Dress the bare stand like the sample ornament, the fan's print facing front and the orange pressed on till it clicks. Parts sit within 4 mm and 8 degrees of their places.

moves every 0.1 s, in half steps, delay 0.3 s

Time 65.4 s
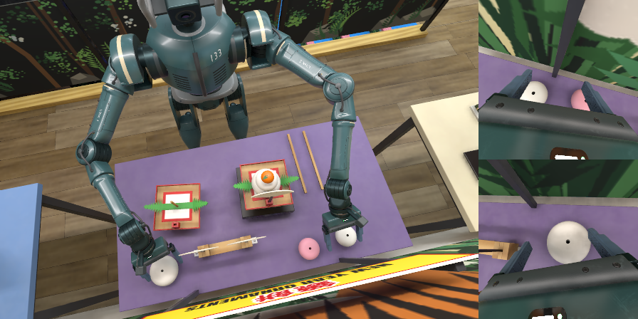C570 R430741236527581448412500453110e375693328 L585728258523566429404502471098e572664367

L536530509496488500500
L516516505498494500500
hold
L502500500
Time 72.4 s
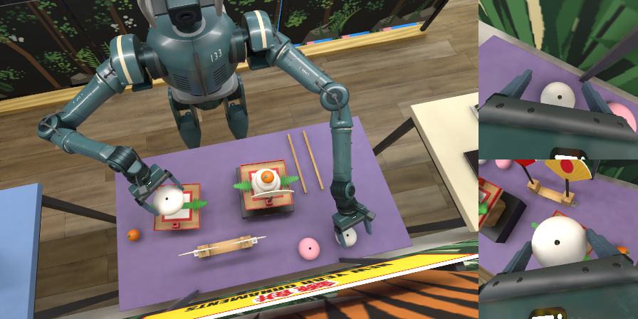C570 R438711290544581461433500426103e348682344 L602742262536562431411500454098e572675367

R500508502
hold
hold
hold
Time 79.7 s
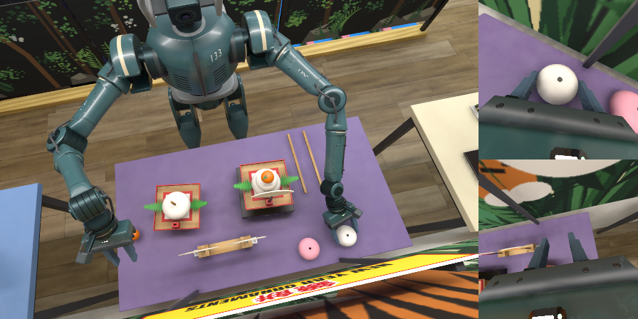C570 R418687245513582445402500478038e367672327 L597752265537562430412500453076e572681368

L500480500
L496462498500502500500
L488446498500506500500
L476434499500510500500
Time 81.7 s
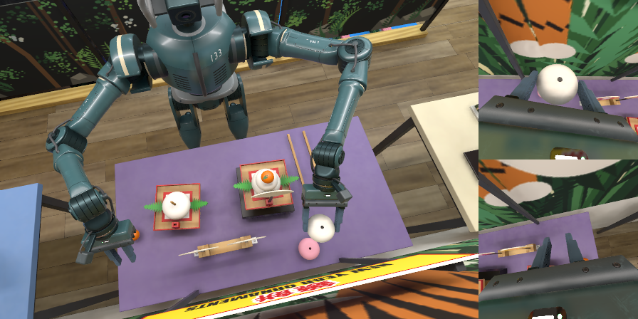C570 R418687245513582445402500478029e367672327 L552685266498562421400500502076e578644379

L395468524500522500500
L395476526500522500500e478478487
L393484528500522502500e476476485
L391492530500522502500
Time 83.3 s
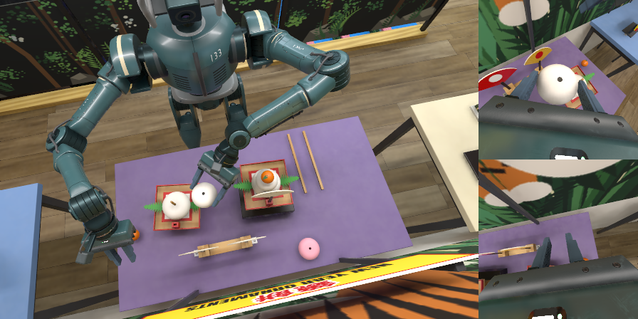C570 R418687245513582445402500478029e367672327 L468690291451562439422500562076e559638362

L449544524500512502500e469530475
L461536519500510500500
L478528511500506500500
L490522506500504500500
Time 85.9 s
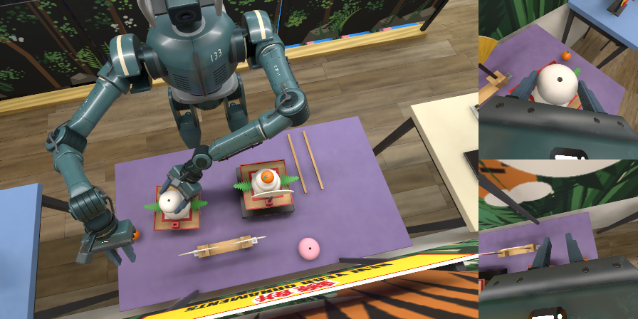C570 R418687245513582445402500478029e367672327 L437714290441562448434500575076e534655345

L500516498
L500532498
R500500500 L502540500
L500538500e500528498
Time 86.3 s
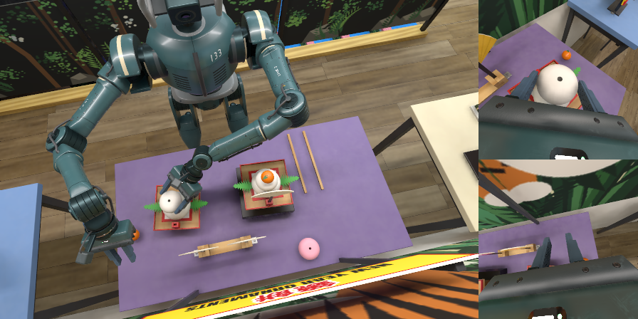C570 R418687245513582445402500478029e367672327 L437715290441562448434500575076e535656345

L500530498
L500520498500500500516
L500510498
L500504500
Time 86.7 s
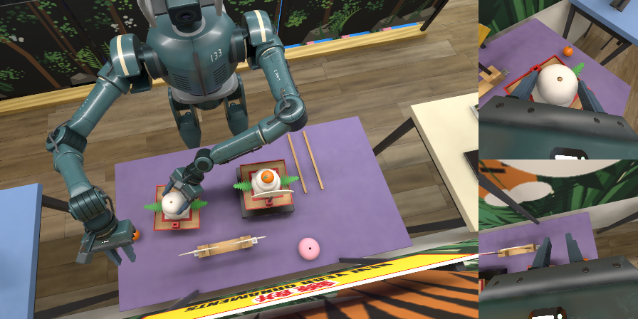C570 R418687245513582445402500478029e367672327 L437721290440562449434500575076e534662345

hold
hold
hold
L506484506
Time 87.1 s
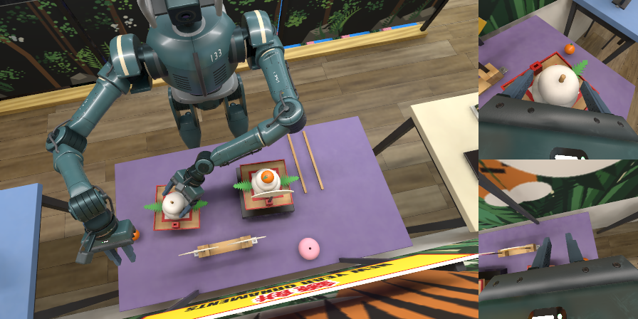C570 R418687245513582445402500478029e367672327 L437725290441562448434500575092e534665344

R502502500 L512466510
R514512504 L522448515
R528526509 L527440521e531448515
R548544514 L537430527e543438524
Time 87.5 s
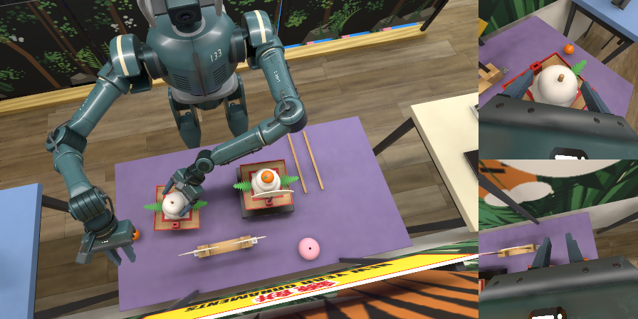C570 R418687245513582445402500478029e367672327 L438723291441562448434500575092e535664345

R563558520498498500500 L545424534e549432532
R571568530 L549418536e553428540
R571572536500500500500 L551418536e548428546
R569574542500502500500 L549416536e548432552
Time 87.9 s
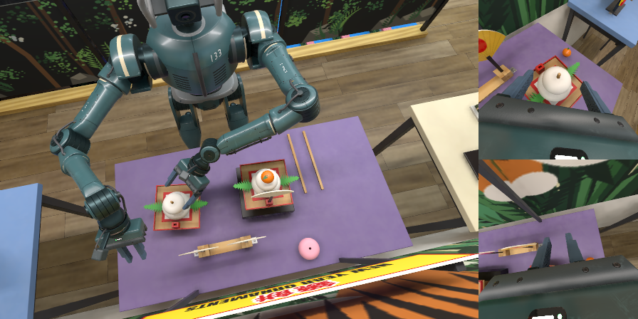C570 R426694247513582445402500478029e368674327 L444709296440561448434500575092e542654348

R569572544500504500500 L549418534e546438556
R566572548 L549418534e546444560
R566570546500504500500 L549416536e548454564
R567562528500500498500 L549416536e548468564
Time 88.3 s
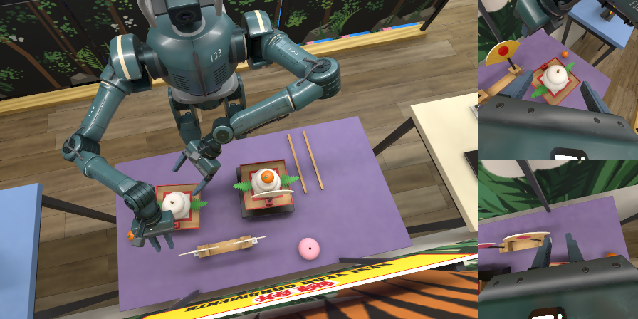C570 R440709255512582444402500478029e372682326 L455692303440561448434500575092e553639357

R568554506 L549416536e548480562
R554548490500496500500 L549420534e546488558
R538542487500496500500 L547424532
R520534491 L535440525
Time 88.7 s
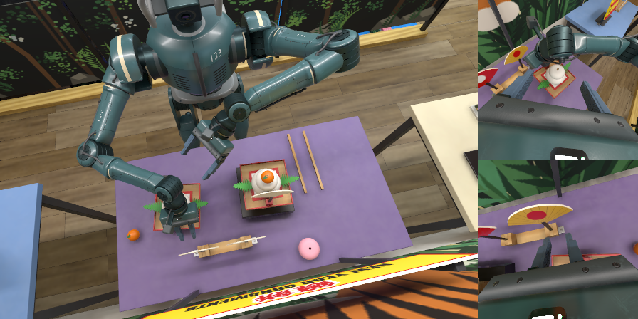C570 R453721262512582444402500480029e380689325 L464676310440561448434500575092e563629371

R510526496 L523460517
R502518498 L512480506
R500512500
hold
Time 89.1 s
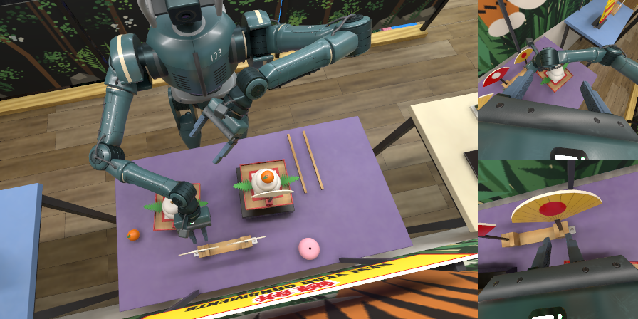C570 R462731260513582444402500478029e387693324 L474660317440561448434499575092e571628381

hold
hold
hold
hold
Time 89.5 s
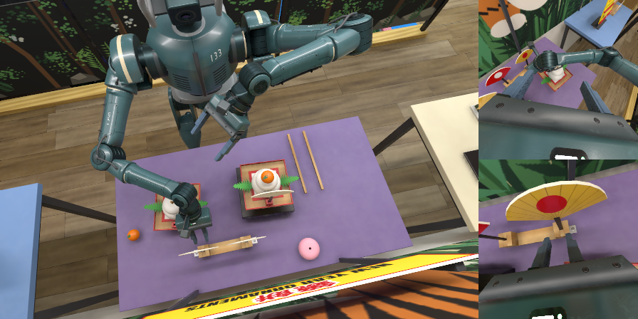C570 R462733260513582444402500478029e388694324 L474658318440562449434499575092e572628383

R496506488500502500500
R497512476500504500495
R499512468
R503508468500502500500
R503504470500502500495
R505504474
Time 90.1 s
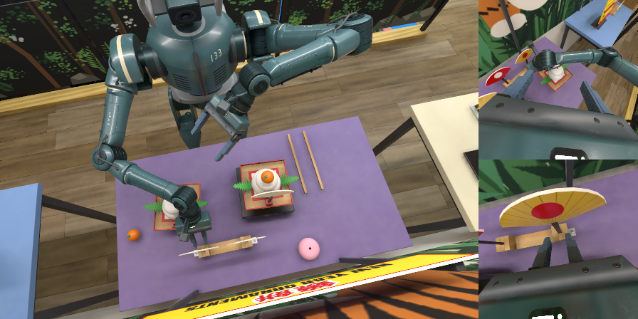C570 R461735257512582444402500480024e389694324 L474658318440562449434499575092e572628383

R503502484500500500495
hold
R500498500500500500496
hold
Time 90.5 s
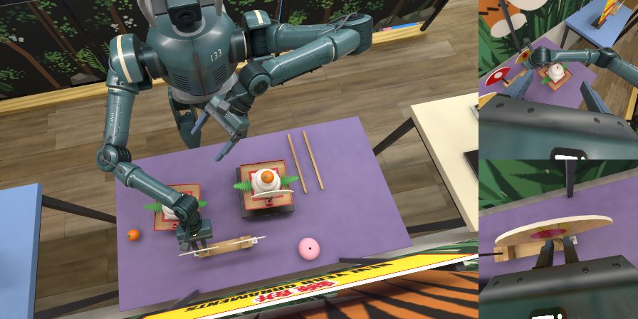C570 R462736251511582444402500480015e393694323 L474658318440562449434499575092e572628383

R500500500500500500497
hold
hold
R500486500
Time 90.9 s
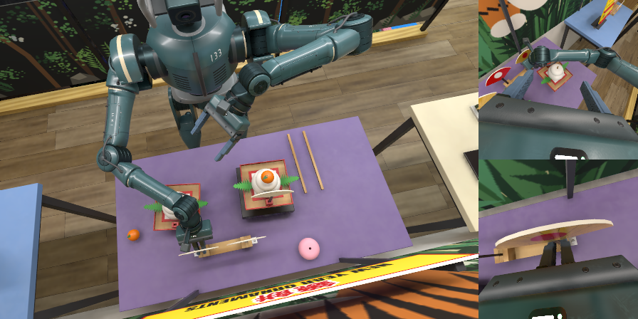C570 R462736251511582444402500480010e393693323 L474658318440562449434499575092e572628383

R500470500
R500454500
R498452504
R487450518498504500500
R473450533498508500500
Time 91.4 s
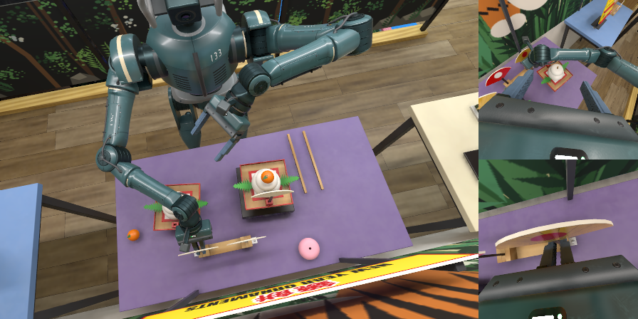C570 R462733251511582444402500480009e393692323 L474658318440562449434499575092e572628383

R460446549500510500500
R452444558500512500500
R454448558500512500500
R458454553500510500500
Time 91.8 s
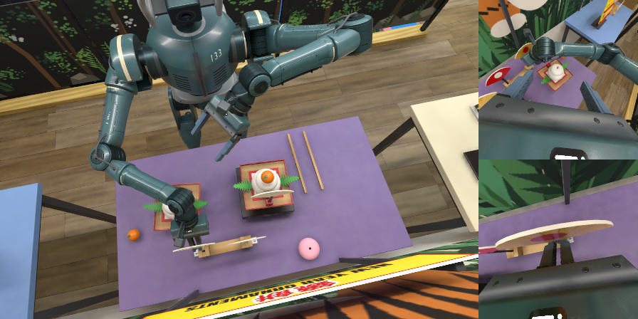C570 R460722254510582443401500483009e389689322 L475658318440562449434499575092e572628383

R467464541500508500500
R473474533500508500500
R481490521
R490502514502504502500
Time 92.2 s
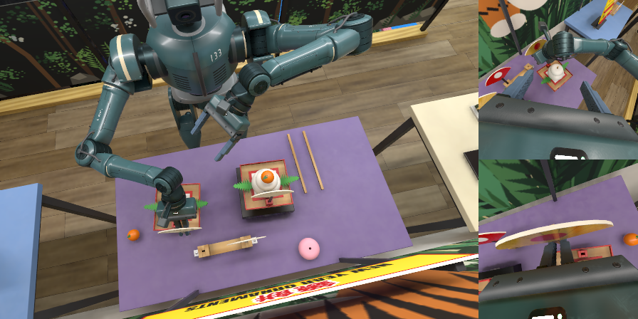C570 R450711266506581442400500490009e379686324 L474658318440562449434499575092e572628383

R494510508
R500508502
R500506500
hold
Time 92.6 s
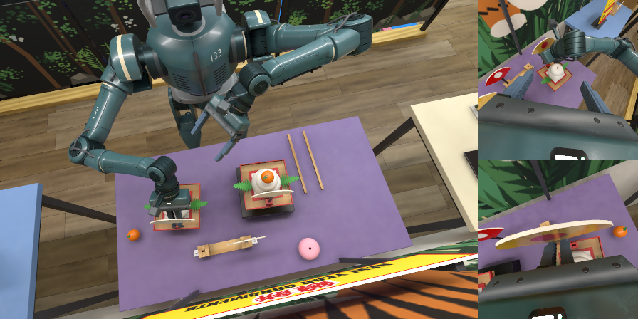C570 R446708271504581442400500494009e376685325 L474658318440562449434499575092e572628383

R500500500
hold
hold
R488500502
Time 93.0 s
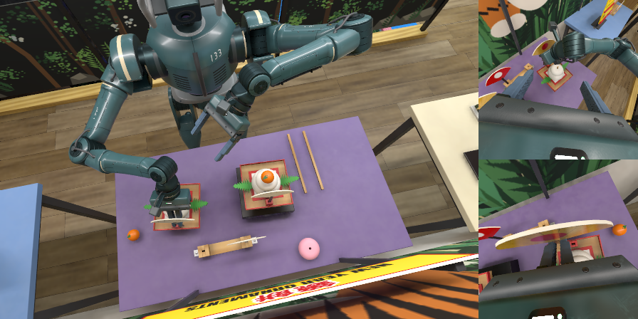C570 R446710272503582442400500495009e376685325 L474658318440562449434499575092e572628383

R476502505
R466504507
R464506507500498500500
R474510505
R488512504
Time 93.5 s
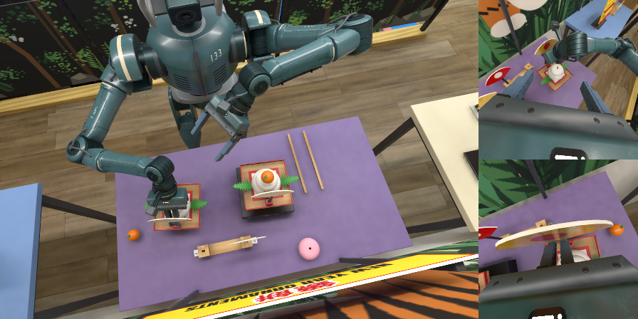C570 R443710272503582442400500495009e373685326 L474658318440562449434499575092e572628383

R496508502
hold
hold
hold
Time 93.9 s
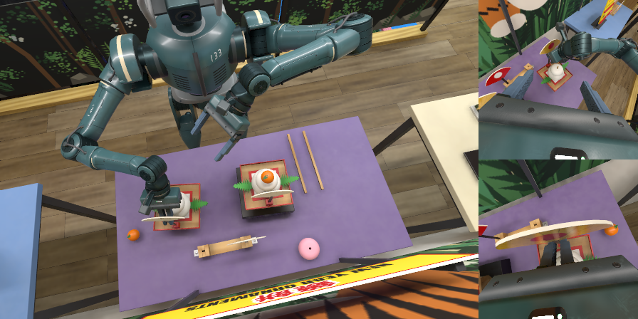C570 R438712273503582442400500494009e368686329 L474658318440562449434499575092e572628383

R502502500
R502506500
R500510500
R500510500
R500512500
R500512500
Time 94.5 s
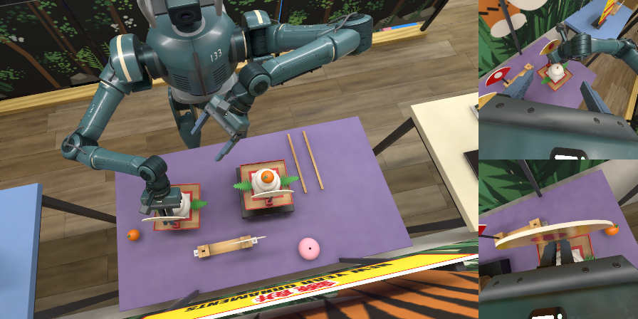C570 R438712273503582442400500494009e368686329 L474658318440562449434499575092e572628383

R500512500
R500510500
R500510500
R500510500
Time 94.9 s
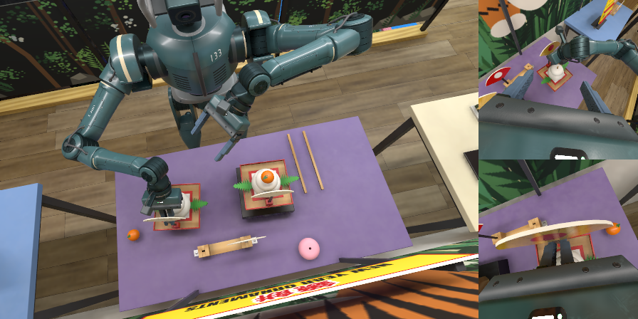C570 R438714273503582442400500494009e368687330 L474658318440562449434499575092e572628383

R500510500
R500510500502500500500
R500512500
R500512500
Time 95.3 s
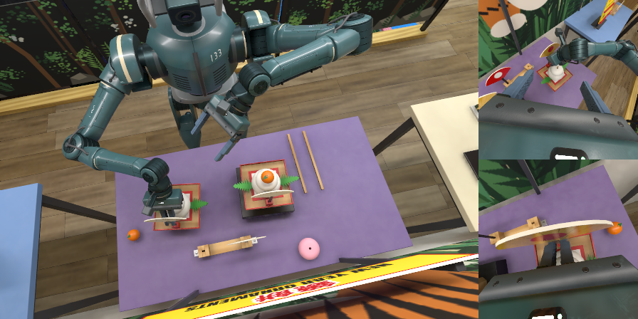C570 R438717273503582442400500494009e367688330 L474658318440562449434499575092e572628383

R500508500
hold
R500502500
hold
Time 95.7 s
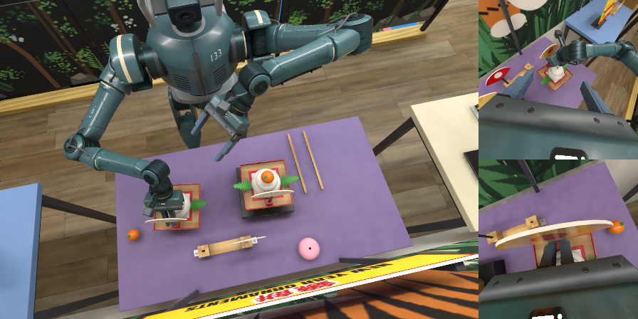C570 R438719273503582443400500494009e367689330 L474658318440562449434499575092e572628383

hold
R500502500502500500517
hold
hold
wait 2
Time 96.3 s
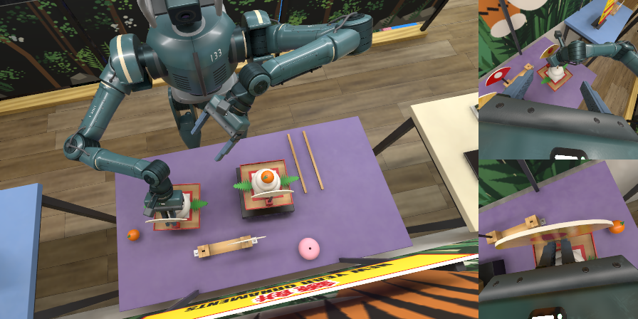C570 R438720273503582444400500494016e367689331 L474658318440562449434499575092e572628383

hold
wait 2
R500486508
R499472520
R497458530
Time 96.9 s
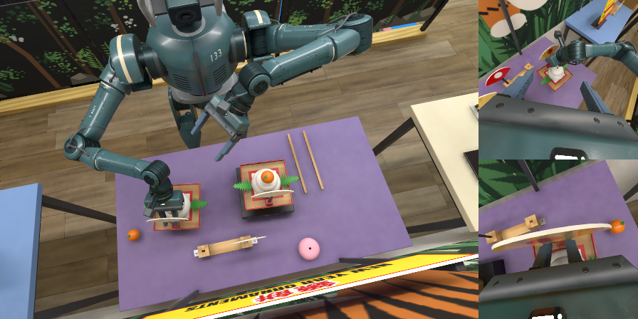C570 R438720273503583444400500494026e368689330 L474658318440562449434499575092e572628383

R495456538502498500540
R488464550508494500500
R478476559516486499500
R466490553520478499500
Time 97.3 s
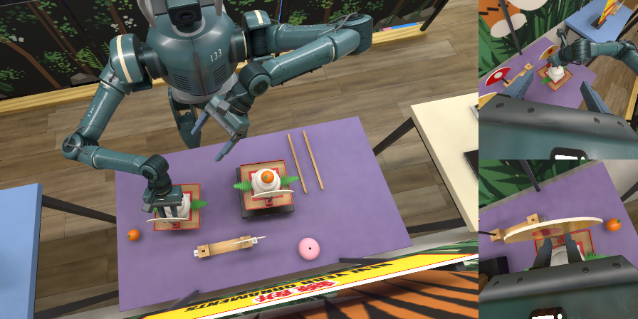C570 R438716276503582443400500494026e367687330 L474658318440562449434499575092e572628383

R455498536518470497500
R448508510512466494500
R442514488506466492500
R435526468500466492500
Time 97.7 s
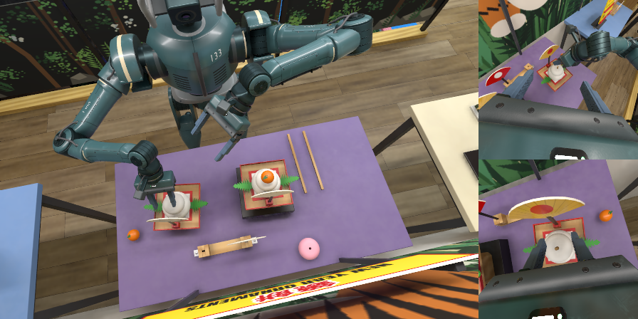C570 R433709287509587452401501485054e360684334 L475658318440562449434499575092e572628383

R432534454496466494500
R430542448492468496500
R432548446490470496500 L500500500
R432556446488474498500
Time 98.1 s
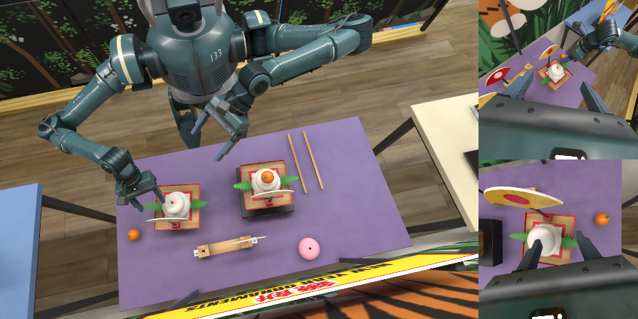C570 R422712286524589460408507461066e346682346 L474658318440562449434499575092e572628383

R434560448486478500500
R439560456486482500500
R449556462486484500500
R463550473490490502500
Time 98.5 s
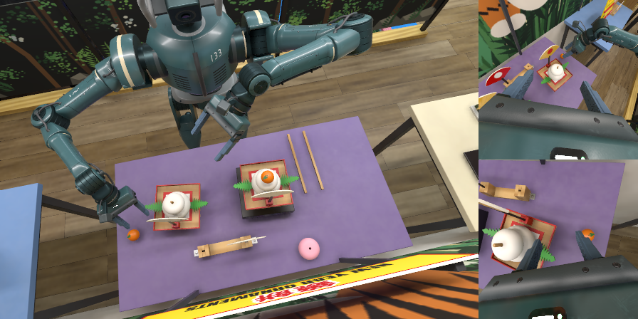C570 R407722275535585461419507442066e340682354 L474658318440562448434499575092e572628383

R479544483494494502500
R490536492
R496526498498498500500
R500518500
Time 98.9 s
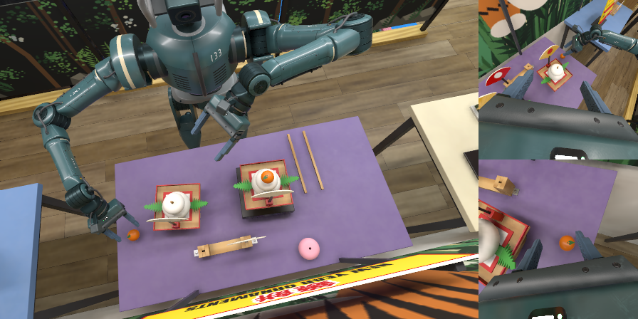C570 R397732267540582458425502434066e339684356 L474658318440562448434499575092e572628383

R500510500
R500504500
hold
R500500500
